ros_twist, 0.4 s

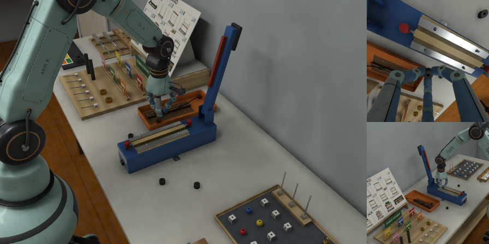R 430 123 136, 0 1 -100, -100 9 0, 14, tips 0 -15 146, 13 7 146, -13 7 146. Base. Camera 13 -769 863, 39 68 -62, 87 -49 0

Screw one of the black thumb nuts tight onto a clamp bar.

twist: {linear: {x: 0.047, y: -0.072, z: -0.044}, angular: {x: 0.01, y: 0.00, z: 0.21}}
gripper: {position: 0.000}
thumb: {thumb_x: 0.000, thumb_y: 0.000, thumb_z: 0.000}
index: {index_x: 0.000, index_y: 0.000, index_z: 0.000}
middle: {middle_x: 0.000, middle_y: 0.000, middle_z: 0.000}
cmd_vel: {linear: {x: 0.000, y: 0.000}, angular: {z: 0.000}}
